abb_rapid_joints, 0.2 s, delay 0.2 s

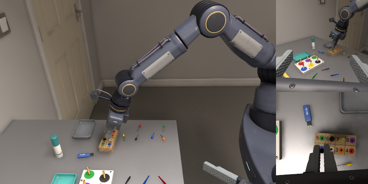R joints -29 63 -19 70 -8 34 14, 646 -12 77, 36 7 -93, 19 -98 0, 7. L joints 59 16 0 140 83 77 1, 358 271 229, 83 -55 -7, -56 -82 -12, 110. Torso joints 521. Camera 400 592 647, 18 -83 -53, -98 -18 -4
T_ROB_R: MoveAbsJ [-28.7,63.2,-19.1,69.9,-8.3,33.7,13.7], vmax, fine, tool0;
T_ROB_R: g_MoveTo 6.8;
T_ROB_L: MoveAbsJ [59.4,15.8,-0.2,140.1,83.4,76.8,0.8], vmax, fine, tool0;
T_ROB_L: g_MoveTo 110.0;
Set_torso [521.1];

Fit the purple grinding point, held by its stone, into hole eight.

T_ROB_R: MoveAbsJ [-22.3,59.9,-17.1,68.1,-8.5,36.5,7.1], vmax, fine, tool0;
T_ROB_R: g_MoveTo 0.0;
